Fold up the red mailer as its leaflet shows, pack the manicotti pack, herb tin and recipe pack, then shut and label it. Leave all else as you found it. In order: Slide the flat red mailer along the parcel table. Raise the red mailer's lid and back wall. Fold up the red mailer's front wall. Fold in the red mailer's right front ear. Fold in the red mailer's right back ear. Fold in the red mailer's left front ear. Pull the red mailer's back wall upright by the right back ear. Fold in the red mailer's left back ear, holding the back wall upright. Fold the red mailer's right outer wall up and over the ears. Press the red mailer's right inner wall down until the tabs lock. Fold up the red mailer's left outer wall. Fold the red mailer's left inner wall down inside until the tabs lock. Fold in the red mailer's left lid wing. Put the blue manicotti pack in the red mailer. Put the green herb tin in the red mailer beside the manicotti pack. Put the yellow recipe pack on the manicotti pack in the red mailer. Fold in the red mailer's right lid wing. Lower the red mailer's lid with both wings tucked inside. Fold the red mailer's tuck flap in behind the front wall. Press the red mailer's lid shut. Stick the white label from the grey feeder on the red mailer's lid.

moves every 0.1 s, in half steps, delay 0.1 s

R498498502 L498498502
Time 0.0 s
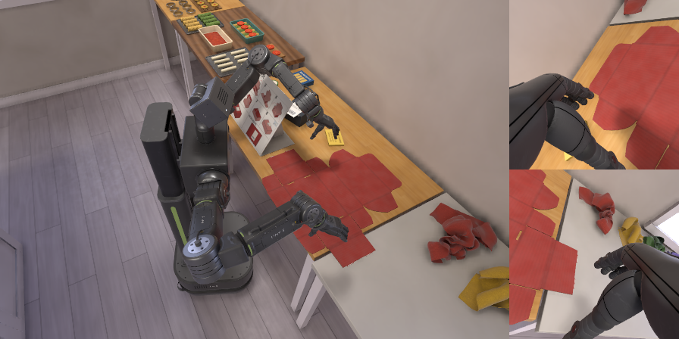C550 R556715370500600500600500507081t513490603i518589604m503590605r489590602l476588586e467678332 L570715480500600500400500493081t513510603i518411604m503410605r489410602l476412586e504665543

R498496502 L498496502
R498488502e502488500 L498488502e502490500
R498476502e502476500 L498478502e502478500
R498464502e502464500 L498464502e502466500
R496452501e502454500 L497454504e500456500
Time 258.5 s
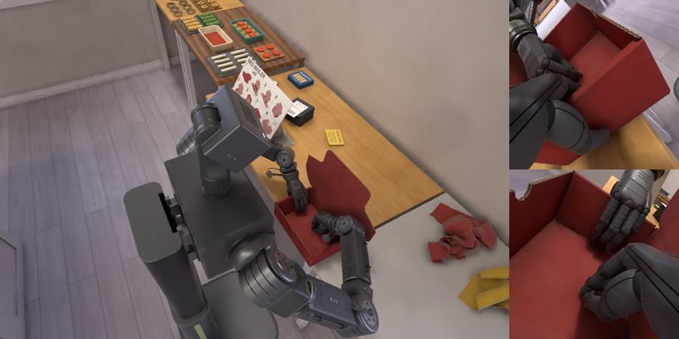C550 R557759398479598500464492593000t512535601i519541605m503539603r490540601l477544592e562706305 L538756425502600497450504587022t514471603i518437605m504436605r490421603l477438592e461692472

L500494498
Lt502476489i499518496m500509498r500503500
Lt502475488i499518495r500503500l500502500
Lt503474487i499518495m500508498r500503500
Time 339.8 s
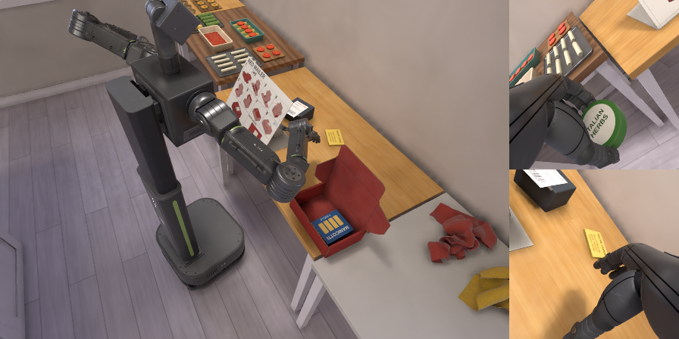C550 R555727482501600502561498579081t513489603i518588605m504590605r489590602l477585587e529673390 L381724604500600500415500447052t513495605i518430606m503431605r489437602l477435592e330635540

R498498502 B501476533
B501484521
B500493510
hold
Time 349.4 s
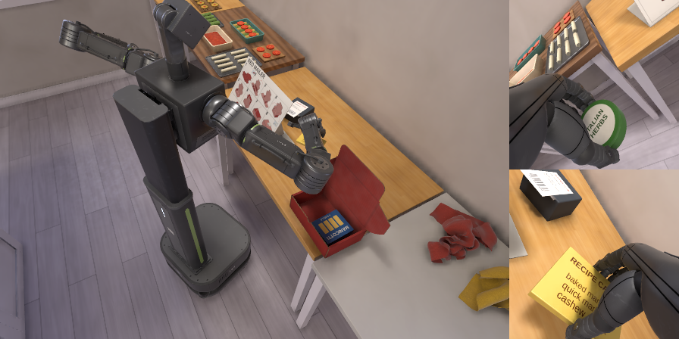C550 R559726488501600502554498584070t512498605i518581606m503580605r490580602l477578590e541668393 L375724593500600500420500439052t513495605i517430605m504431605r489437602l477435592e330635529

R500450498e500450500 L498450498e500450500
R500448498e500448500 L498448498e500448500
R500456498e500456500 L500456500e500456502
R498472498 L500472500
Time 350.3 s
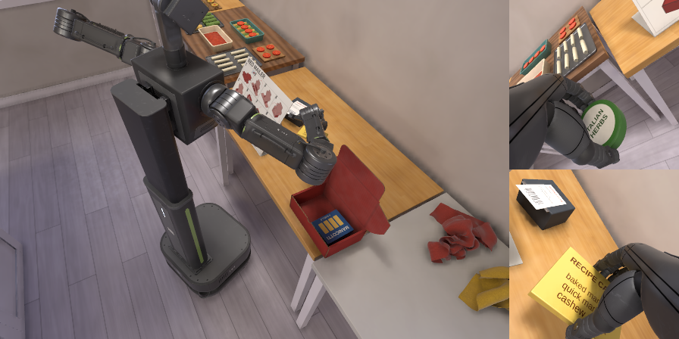C550 R559717487501600502554498584070t512498605i518581606m504580605r489580602l477578590e541658393 L375714594500600500420500439052t513495605i517430605m504431605r489437602l477435592e330625529

hold
B494501499
Li501512499m499507499 B483502497
B470503494
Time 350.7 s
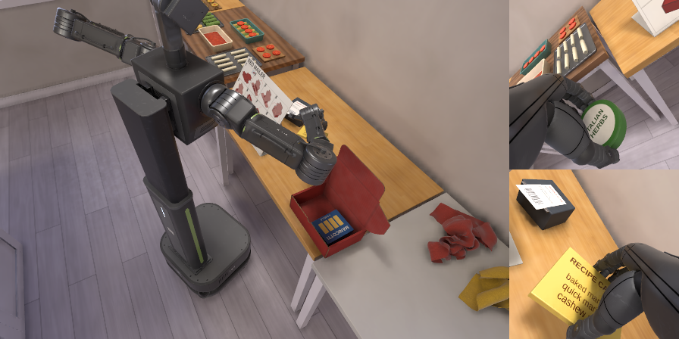C550 R559717487501600501554498584070t512498604i518581606m504580605r489580602l477578590e538658391 L375714593500600499420499440052t513495605i517430605m504431605r489437602l477435592e328625527

Rt500517501i499495501 B458504492
B448505490
B441506489
B437506488
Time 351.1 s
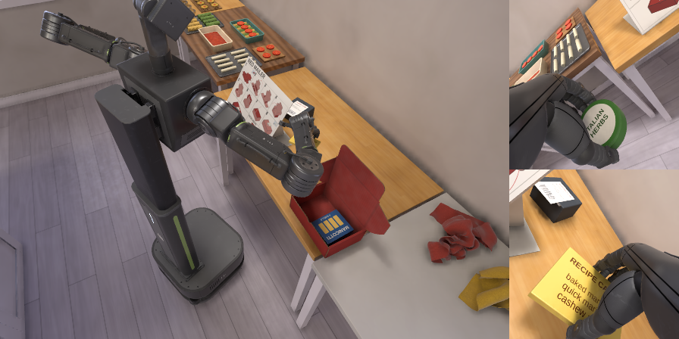C550 R545716471501600502556498583070t512498604i517581607m504580605r489580602l477578590e521657374 L363714581500600500419500442052t512495605i519430605m503431605r489437602l477435592e314625516

B435506487
B437506487
B441506489
B449506491
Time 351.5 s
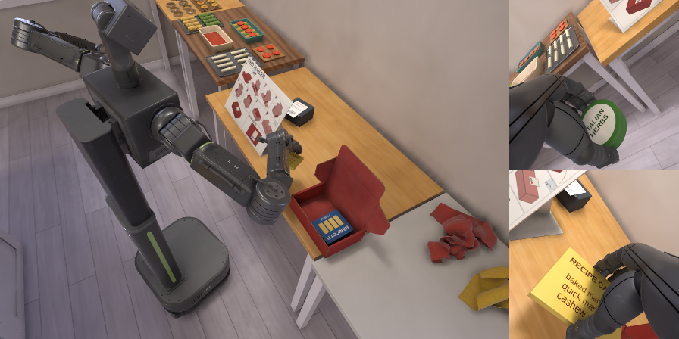C550 R525716449501600502559498580070t512498604i517581607m504579605r489580602l477578590e498658354 L348714566500600500417500445052t512495605i519430605m503431605r489437602l477435592e297625503

B458505492
B470503494
R507504505 B483501496
B495499498
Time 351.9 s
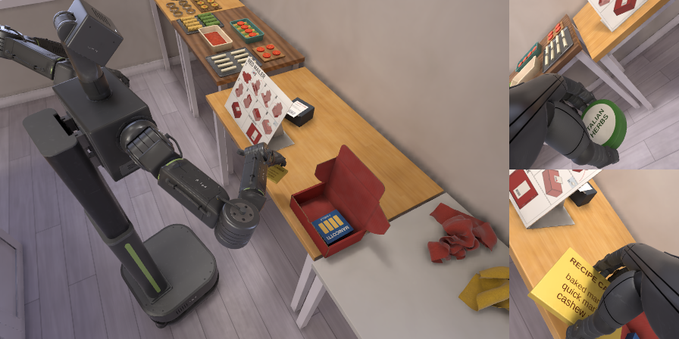C550 R512716436502600502561498579070t512498604i517581607m504579605r489580602l477578590e486658344 L337714557500600500416500446052t512495605i519430605m503431605r489437602l477435592e287625496

B502493497
B506484495
B508474491
B510465488
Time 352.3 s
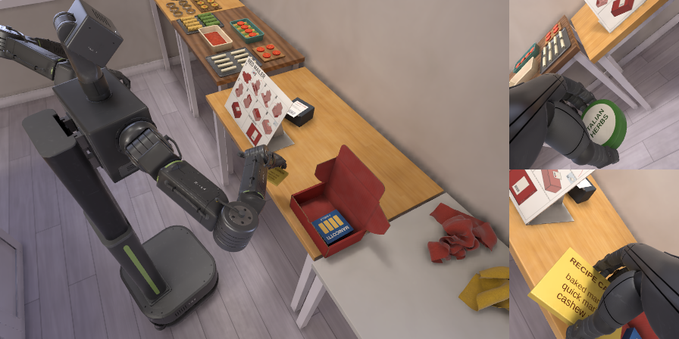C550 R516716433502600501562498579070t512498604i517581607m504579605r489580602l477578590e490658339 L343715556500600499415500447052t512495605i519430605m503431605r489437602l477435592e294625494

B512457485
B514450482
B516444479
Lt502481499i498513499m501506499 B518439478
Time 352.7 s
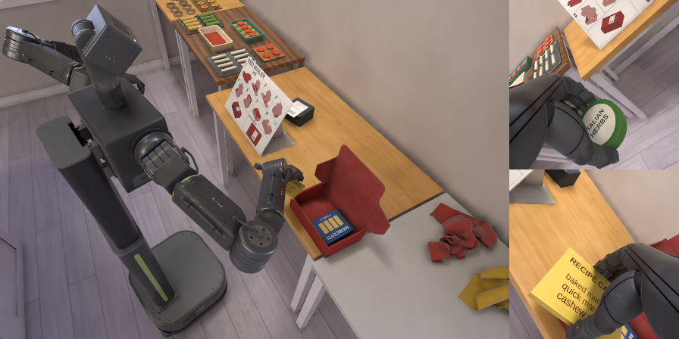C550 R533717415501600501566498576070t512498604i517581607m504579605r489580602l477578590e504658322 L366714546500600500413500451052t512495605i519430605m503431605r489437602l477435592e315625488

B519436477
B519433476
B519431475
B519430475
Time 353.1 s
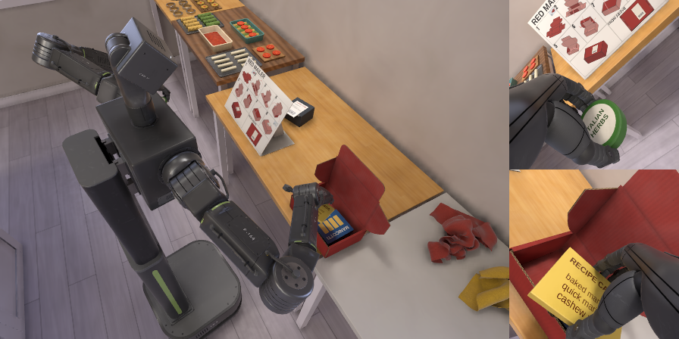C550 R557717390501600501571498571070t512498604i517581607m504579605r489580602l477578590e521658298 L399714532500600500410500457052t513495605i517430605m503431605r489437602l477435592e345625476

B519432475
B519434476
B518438477
Rt501517501i500495501m500491500r499495501 B517443479
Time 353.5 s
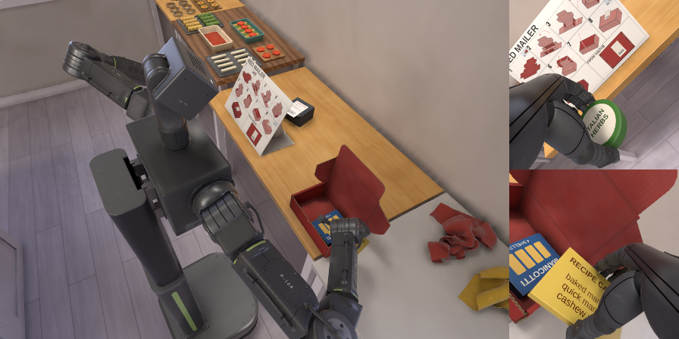C550 R579717361501600501575498566070t512498604i517581607m504579605r489580602l477578590e536658273 L432714514500600500407500464052t513495605i517430605m503431605r489437602l477435592e373625463

B515450482
B513457485
Rt499517501r500497500 B510464487
B508472490
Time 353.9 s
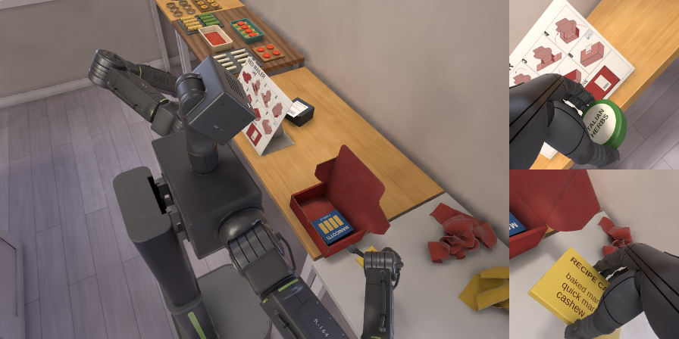C550 R594717340501600501579498562070t514498604i517581607m503579605r488579603l477578590e546658256 L455714500500600500405500469052t513495605i517430605m503431605r489437602l477435592e392625453

Lt500481499 B505481493
B503491497
hold
hold
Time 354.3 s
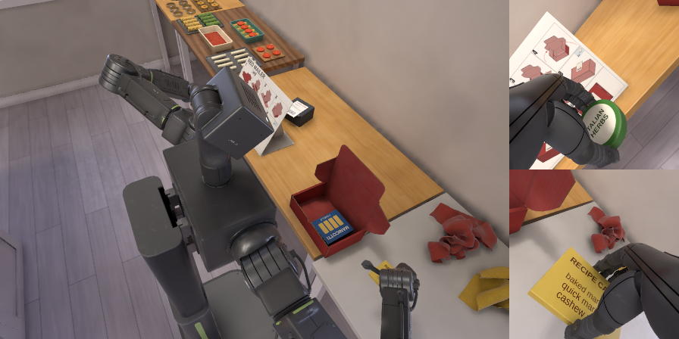C550 R599717332501600502580498560070t514498604i517581607m503579605r489579602l477578590e549658251 L462713495500600500404500470052t513495605i517430605m503431605r489437602l477435592e397625450

Rt497517501i501496501r501497500
hold
hold
hold
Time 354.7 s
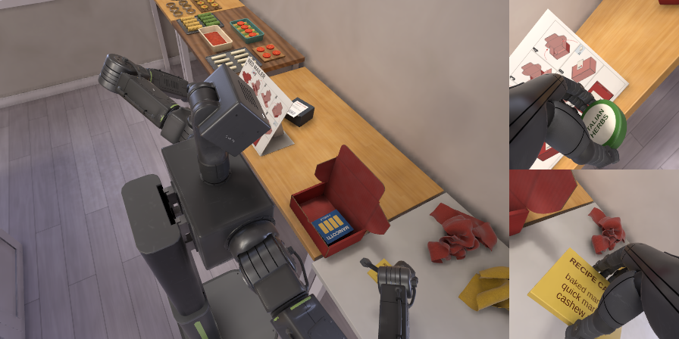C550 R598717333502600501580498560070t512497604i518581607m503579606r489579602l477578590e549658251 L461714496500600500404500470052t512495605i517430605m503431605r489437602l477435592e397625450

hold
hold
hold
L503500496500502500500
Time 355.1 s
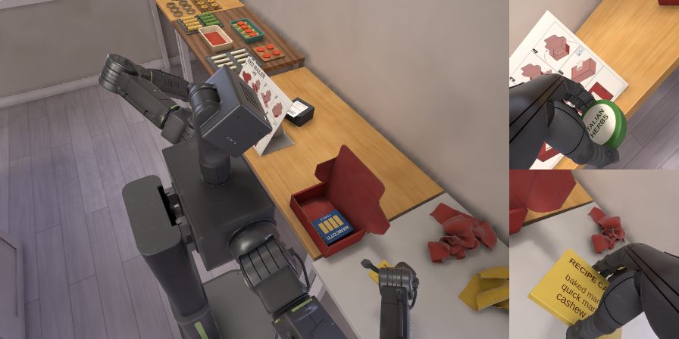C550 R598717333502600501580498560070t512497604i518581607m503579606r489579602l477578590e549658251 L461714496500600500404500470052t512495605i517430605m503431605r489437602l477435592e397625450

L522502488500508500500
L554508471500520500500e514516525
L597520444500536500500e530526548
Rt500517501i499495501 L630532420500546498500e554530571
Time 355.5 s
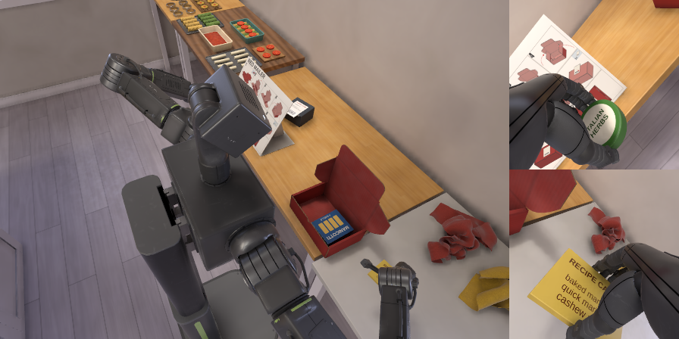C550 R598717333502600501580498560070t512497604i518581607m503579606r489579602l477578590e549658251 L467715493500600500403500477052t512495605i517430605m503431605r489437602l477435592e399627454

L639536407500546498500e575524582
L626534409500538498500
L606526417500526498500
L588520426498518498500e566530552
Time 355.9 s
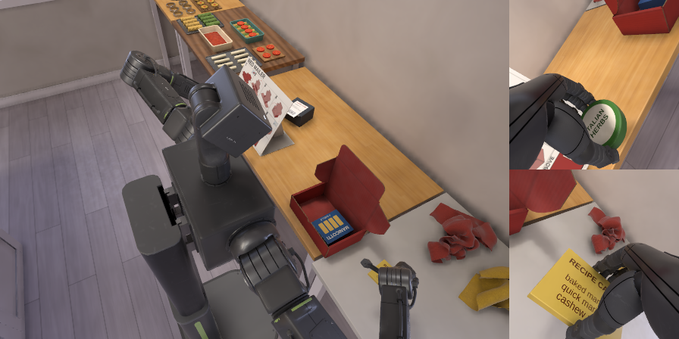C550 R598717333502600501580498560070t512497604i517581607m503579606r489579602l477578590e549658251 L490721479500600500400499503052t512495605i517430605m503431605r489437602l477435592e412631468

L581516431498512498500e553542542
L585512432e554554540
L598508430500500498500e556578536
L606498430501492496500
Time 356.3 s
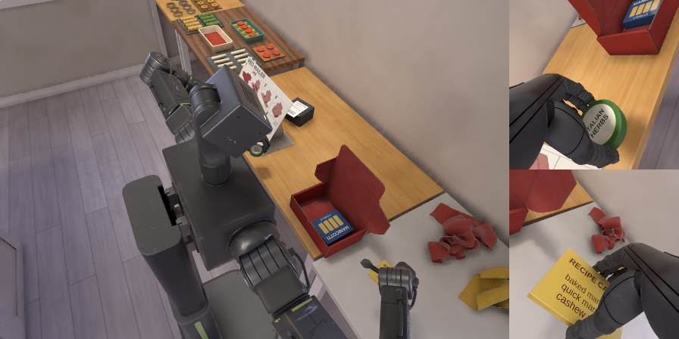C550 R598717333502600501580498560070t512497604i517581607m503579606r489579602l477578590e549658251 L505724467500600499400500510052t512495605i517430605m503431605r489437602l477435592e422640475

L601488437501486496500
L584480448501482496500e547594512
L561480464500484498500e538580505
L536486478500488498500e520558500
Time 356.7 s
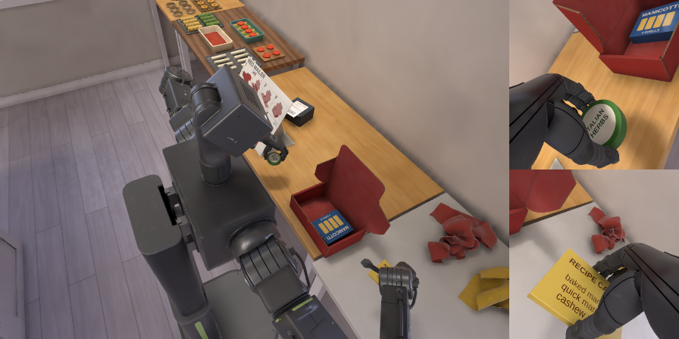C550 R598717333502600501580498560070t512497604i517581607m503579606r489579602l477578590e548658251 L522722456501600500400501502052t512495605i517430605m503431605r489437602l477435592e431656478

L518490489
hold
hold
hold
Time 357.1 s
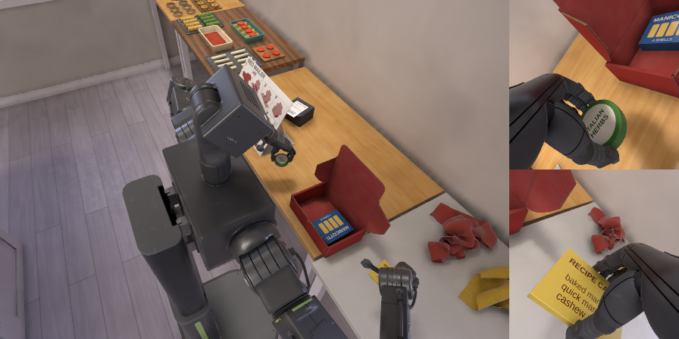C550 R598717333502600501580498560070t512497604i517581607m503579606r489579602l477578590e548658251 L526721454502600500400502499052t512495605i517430605m503431605r489437602l477435592e432660478

hold
hold
L498500502
hold
Rt501517501i500496501r500496501
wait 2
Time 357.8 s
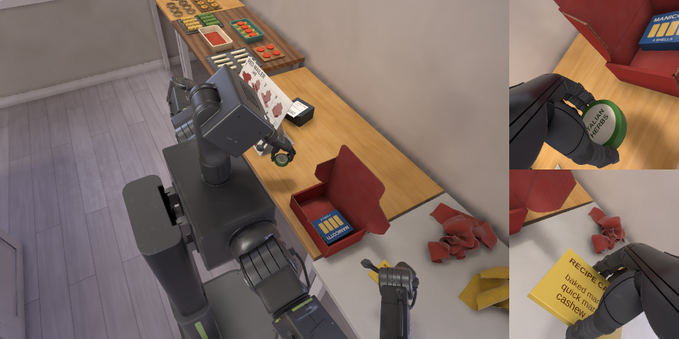C550 R598717333502600501580498560070t513497604i517581607m503579606r489579602l477578590e548658251 L526721455502600500400502499052t512495605i517430605m503431605r489437602l477435592e432660478

Rr500498500 L513512460
L529526420
L544534390
L551534385
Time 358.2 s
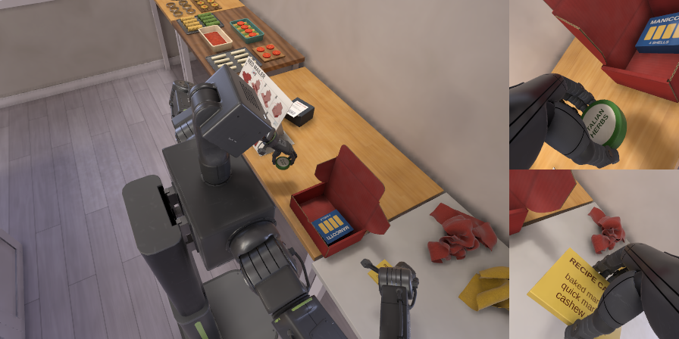C550 R598717333502600501580498560070t513497604i517581607m503579606r489579603l477578590e548658251 L529724447502600500400502499052t512495605i517430605m503431605r489437602l477435592e438672476

L559530387
L564528390
Rt498517501r500497500 L575526398
L585528412
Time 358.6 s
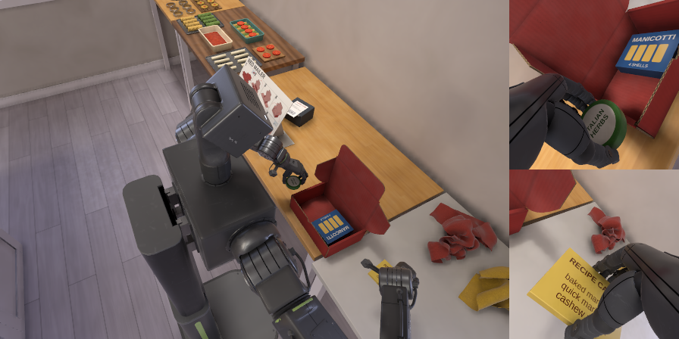C550 R598717333502600501580498560070t513497604i517581607m503579606r489579603l477578590e549658251 L539730427502600500400502498052t512495605i517430605m503431605r489437602l477435592e454693467

L596534442
L600548473e588536453
L580574496e557524463
L552598507e528522468
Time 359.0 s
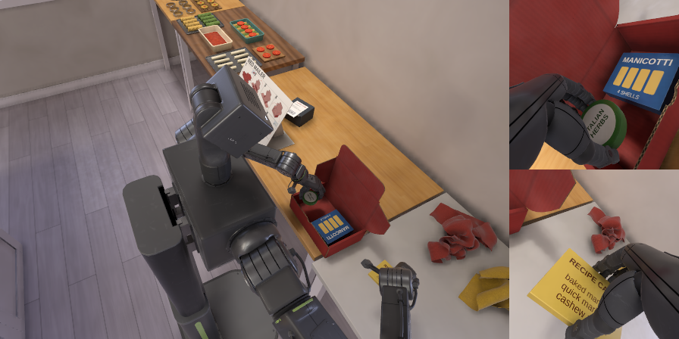C550 R598717333501600501580498560070t513497604i517581607m503579606r489579602l477578590e548658251 L556737418501600500400501499052t512495605i517430605m503431605r489437602l477435592e470702458

L523602508e505522472
L505592507
L499570506
L495552503
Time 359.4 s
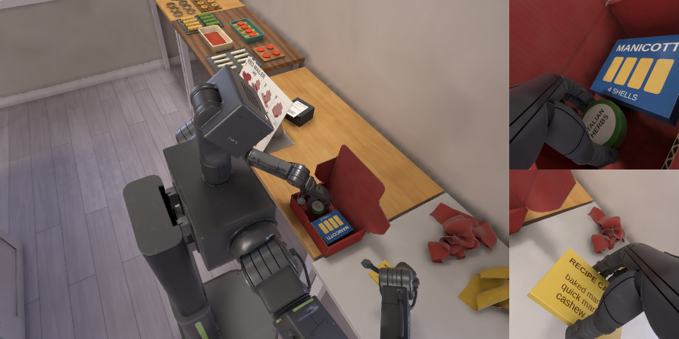C550 R598717333502600501580498560070t513497604i517581607m503579606r489579602l477578590e548658251 L561753418501600500400501499052t512495605i517430605m503431605r489437602l477435592e470705453

L497530504
Lt500485499i499510499m501505499
Lt500495500i500503500m500502500
L496500501t500501500i500499500m500499500r500499500l500499500
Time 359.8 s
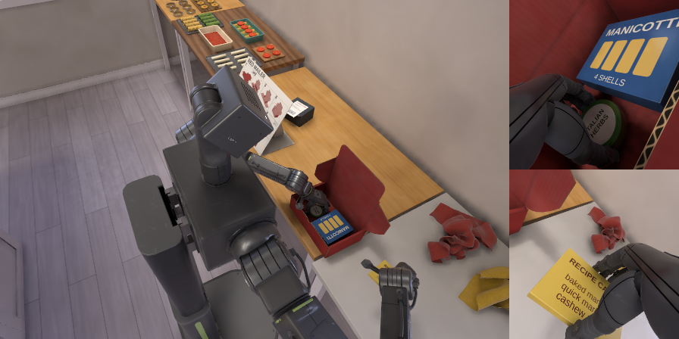C550 R598717333501600501580498560070t513497604i517581607m503579606r489579602l477578590e548658251 L561759419502600500400502499053t512496605i517430605m503431605r489437602l477435592e470706452

Lt500501500i500499500m500499500r500498500l500498500
Lt500501500i500498500m500498500r500497500l500497500
Lt500502500i500498500m500497500r500497500l500497500
Lt500506500i500493500m500492500r500493500l500493500
Lt500510500i500491500m500486500r500485500l500487498
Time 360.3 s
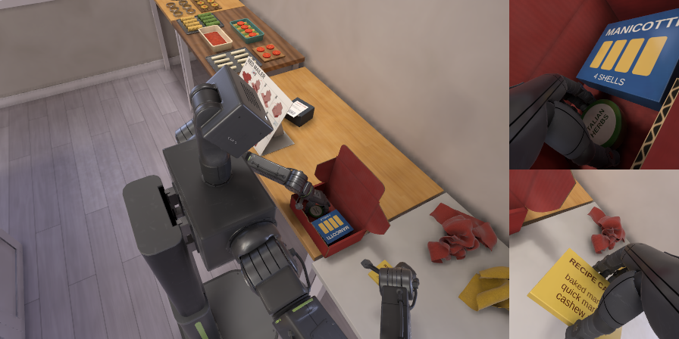C550 R598717333501600501580498560070t513497604i517581607m503579606r489579602l477578590e548658251 L561759419502600500400502499058t512498605i518427605m503428605r489433602l477432592e470706452

Lm500486499r500486500l500488497
Lt500503500m501489499l500492497
Lt500498500m501497499
Lt500495501i500502500m500502500
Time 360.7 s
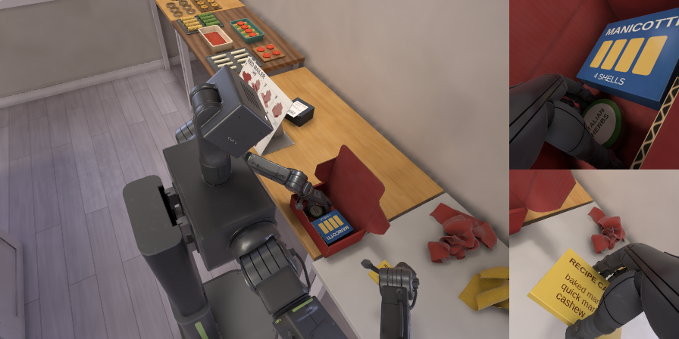C550 R598717333501600501580498560070t513497604i517581607m503579606r489579602l477578590e548658251 L561759419502600500400502499078t512507604i518418606m503414605r489419602l477419589e470706452

Lt501488502i500506501m500506501
Lt501481502i500510501m500508501
Lt501482502
Lt501485500m500505500
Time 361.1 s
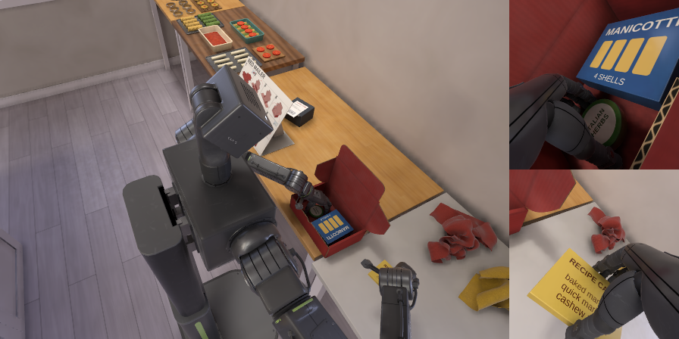C550 R598717333502600501580498560070t513497604i517581607m503579606r489579602l477578590e548658251 L561758419502600500400502499061t513497606i518426606m504420605r489419602l477419589e470706452

L500496502t500509498i500491499m500497500
L500462502t500512497i500490498
L498424500t500514497i500490498
L492394499t500505499i500498500
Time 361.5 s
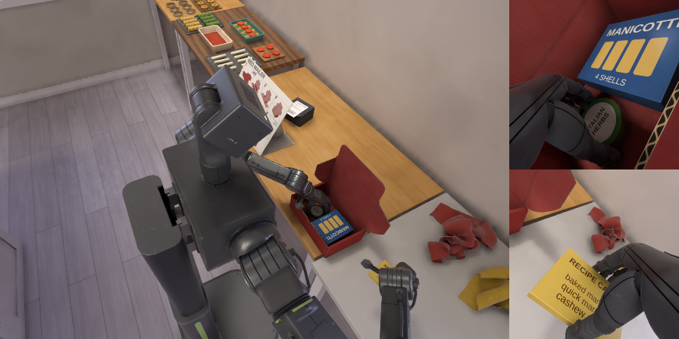C550 R599717333501600501580498560070t513497604i517581607m503579606r489579602l477578590e548658251 L561755419502600500400502499071t513502605i518418605m504419606r489419602l477419589e470705454

R493498507 L480388496t500499500
R479508537 L448398495i500503501
R463520573500502500500 L415416499i500502500
R451528601 L394440524e421458553
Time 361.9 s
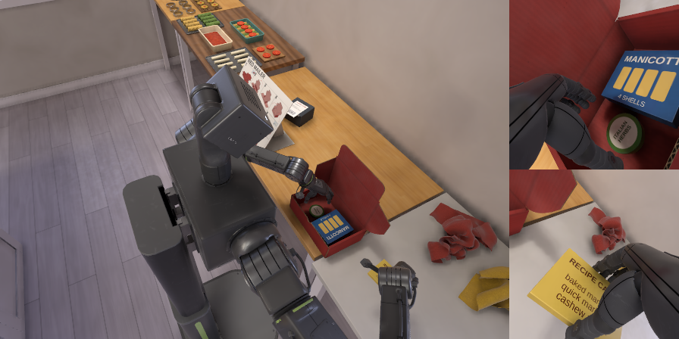C550 R597718336501600501580498560070t512497604i517581607m503579606r489579602l477578590e550664253 L557737418502600500400502498073t513503604i518418606m504418606r489418602l477419589e467701459

R446528610500504500500 L389458555500500500500e399436565
R447528613 L392472580499504496500
R447530613 L401482588500510488500
R450530611500502498500 L419488579498520475500
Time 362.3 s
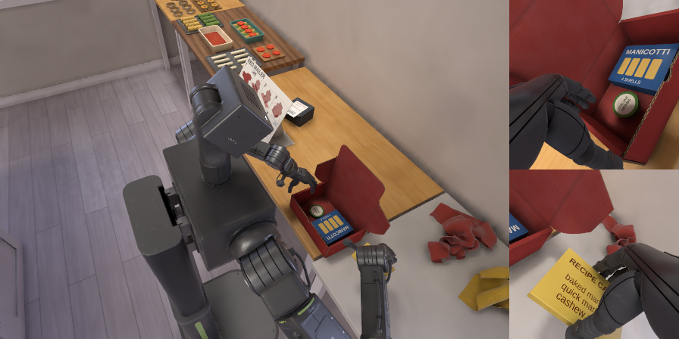C550 R588723355501600501581499559070t512497604i517581607m503579606r489579602l477578590e554685268 L538730427504600500400504500072t513503604i518419605m504418606r489418602l477419589e447688470

R452530611 L438494562498528467500
R456530610500502500500e510568614 L463496538499524473500
R456530612e533530610
R458530612500502500500e558490608
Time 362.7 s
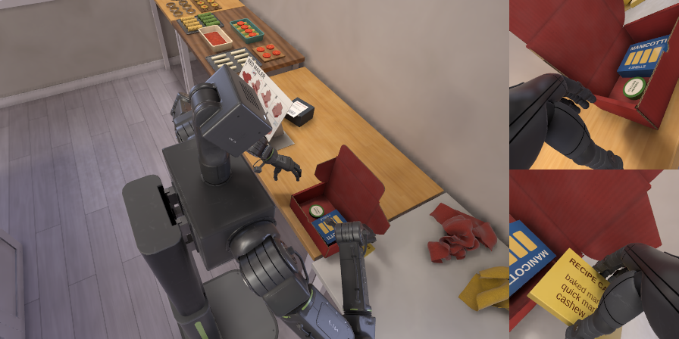C550 R580729374501600501582499558070t512497604i517581607m503579606r489579602l477578590e556697287 L529728437520598498403520513072t513503604i518419605m504418606r489418602l477419589e433672475

R460534609e566468607
R466546600e541484603 L498500498
R472560586e509508589
R482572556e486526558
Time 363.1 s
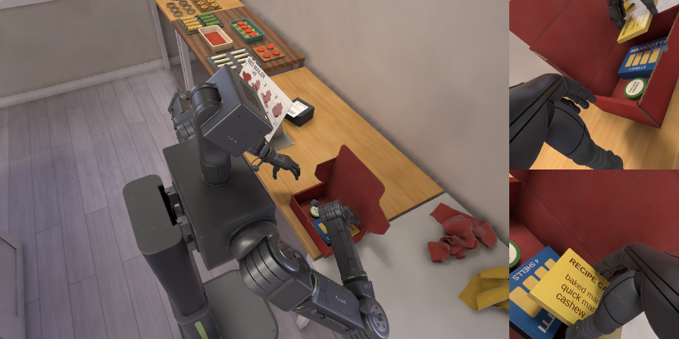C550 R574736393502600500582498557070t512497604i517581607m503579606r489579602l477578590e563695306 L529729438521598498403521514072t513503604i518419605m504418606r489418602l477419589e433671475

R491578525e479528527
R497570504e481522507
R499554496
R499528496
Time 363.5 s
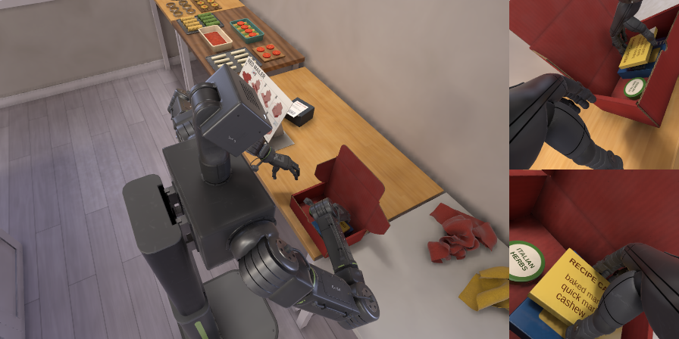C550 R572749399502600500582498557070t512497604i517581607m503579606r489579602l477578590e560699309 L529729438521598498403521514072t513503604i518419605m504418606r489418602l477419589e433671475

R499512496t498513501i500497500m501494500l500499501
Rt499504500i500499500m500498500r500499500l500500501
Rt500499500i500501500m500501500r500501500
Rt500499500m500502500r500502500l500501499
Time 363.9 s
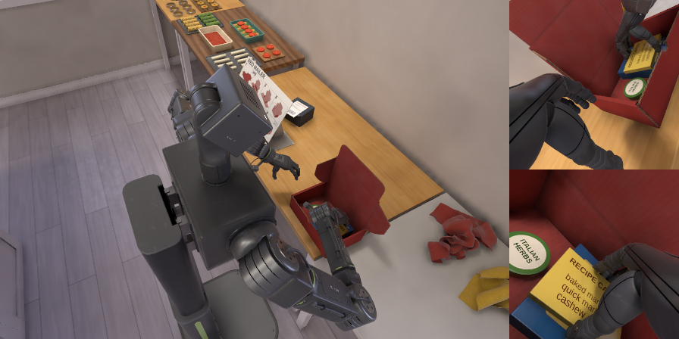C550 R572751399502600501582498557072t512496604i517581607m504579606r489579602l477578591e560699309 L529729438521598498403521514072t513503604i518419605m504418606r489418602l477419589e433671475

Rt500499500i500502499m500502500r500503500l500503499
Rt500499500m500503500r500503500l500505498
Rt500495499i500502499m500508500r500507500l500507497
Rt501494499i500505499m500511500r500508500l500507496
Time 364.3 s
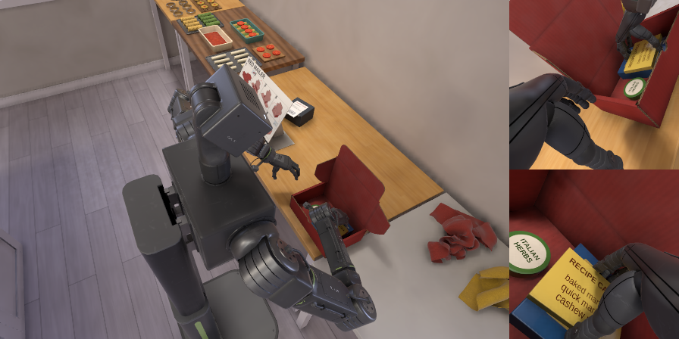C550 R572751399502600501582498557076t512493604i517582606m503582605r489583602l477580590e560700309 L529729438521598498403521514072t513503604i518419605m504418606r489418602l477419589e433671475

Ri500508497m500511499l499507496
Rt500499500i500509497m500507499
Ri500506498m500501499
Ri500503499m500497500
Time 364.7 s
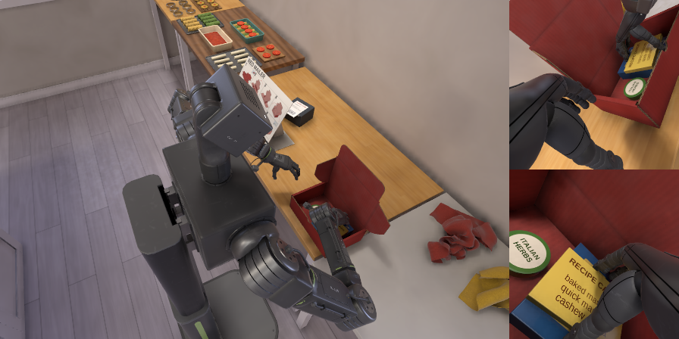C550 R572751398502600501582498557081t513488603i517587605m503593605r489590602l477585587e560700309 L529729438521598498403521514072t513503604i518419605m504418606r489418602l477419589e433671475

hold
Rr501500500
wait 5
L499498496
hold
hold
hold
Li500499500
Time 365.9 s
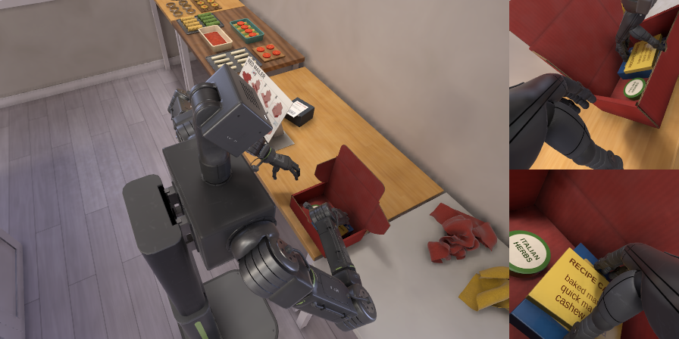C550 R572751399502600501582498557081t512489603i517588605m503590605r490590602l477586587e560700309 L529729437521598498403521514074t513504604i518416605m504418606r489418602l477419589e433672475

Lt500502500i500497500m500499500r501499500
Lt500505500i500495500m500496500r501497500l499498499
Lt500506499i500497500m500494500r500494500l499496498
Lt500505499i500496499m500493500r500493500l499495497
Lt500503499i500497499l500495497
Lr500497500l500495497
hold
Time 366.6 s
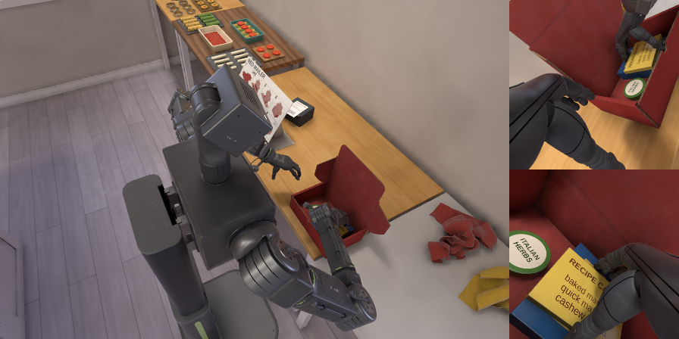C550 R572751399502600501582498557081t512489603i517588605m503590605r490590602l477586587e560700309 L529729437521598498403521514081t513510603i518411604m504410606r490410602l477416588e433672475

hold
R500462498 L502498490497502491500t500490501i500505501m500505499r500505500l499505503
R501426494 L505498483495504481500
R507404471506496503500 L507498475492506474500i500506501m500504500r500505500
R514410442511492506500e527454426 L505496472493506472500t500494500i500506500m500506500r500505500l500505502
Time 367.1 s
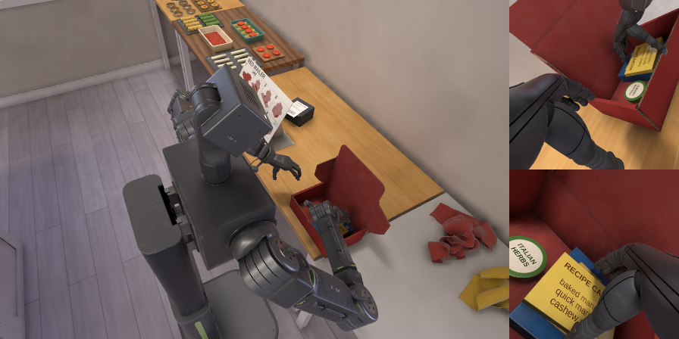C550 R572744398502600501582498557081t512489603i517588605m503590605r490590602l477586587e562697307 L530728436527596496405527515074t513502604i518416605m504415605r490415602l477421590e431673474

R524428411519488509500e519444382 L505496472493506472500t500493500m500506500r500505500l500505501
R533444392522486512500t500503501i500497501m500496500r500497500l500498501e505432357 L505498470495504471500t500493500i500504500m500505500r500505500l500505501
R543456386529482519500t500505502i500496501m500494501r500495500e491418344 L507498471495504471500t500493500i500505500m500505500r500505500l500505500
R550462389532480526500m500494500 L507500471493504470500t500493500i500505500m500505500r500505500l500505500
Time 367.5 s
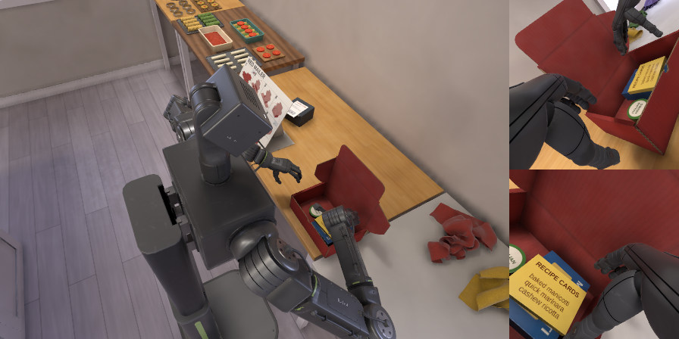C550 R577732384496599512578496563081t513490603i517586605m503588605r490588602l477584588e564686284 L532728431543590491411544516061t513494604i518422605m504421605r490420602l477427592e427679469

R557468398537480531500t500501500i500501500m500499500r500497500 L509500473493506472500i500504500m500505500r500505500l500505500
R561470409539480533500t500509502i500498500m500497500 L509502471493506472500t500495500i500505500m500505500r500505500l500505500
R565474422539482533500t500501500i500504499m500499500 L513502470495506473500t500496500i500505500m500505500r500505500l500505500
R570476429537486533500t500506501i500502499m500498500e485460461 L516504466495504473500i500505500m500505500r500505500l500505500
